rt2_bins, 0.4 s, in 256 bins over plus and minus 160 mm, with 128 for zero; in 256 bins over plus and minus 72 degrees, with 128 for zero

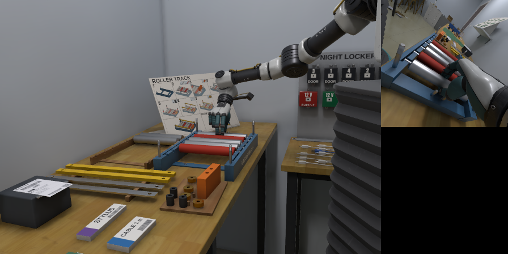R 356 -533 50, 15 25 -96, 49 82 29, 26, tips 15 27 124, 23 67 125, 7 68 125, -10 43 56, -22 42 51. Base. Camera 663 708 380, -14 -96 -22, -99 15 -4

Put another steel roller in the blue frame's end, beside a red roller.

0 128 128 128 128 128 128 168 126 99 138 130 146 133 129 145 134 128 128 128 128 128 128 128 128 128
